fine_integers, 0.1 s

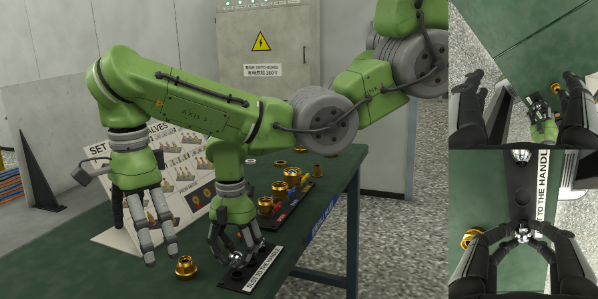R 372 208 54, 0 0 -100, -100 0 0, 15, tips 19 -15 146, 18 16 146, -18 15 146, -18 -16 146. L 414 434 214, 0 0 -100, 86 -51 0, 126, tips 18 74 147, 18 -74 147, -18 -74 147, -18 74 147. Base. Camera -12 891 532, 48 -83 -29, -88 -48 -8
37248,20828,5360,22145,-22230,2,1510,1891,-1536,14620,1842,1575,14600,-1842,1494,14619,-1842,-1557,14588,41398,43360,21418,27257,15580,-7,12610,1842,7400,14657,1842,-7407,14654,-1842,-7407,14654,-1842,7408,14653,0,0,0

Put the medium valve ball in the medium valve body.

37608,18738,8430,22165,-22204,2,13,1791,-986,14420,1842,824,14350,-1842,928,14378,-1842,-908,14338,41387,43349,21432,27263,15585,5,12610,1842,7401,14657,1842,-7408,14653,-1842,-7408,14653,-1842,7409,14653,-10,17,4
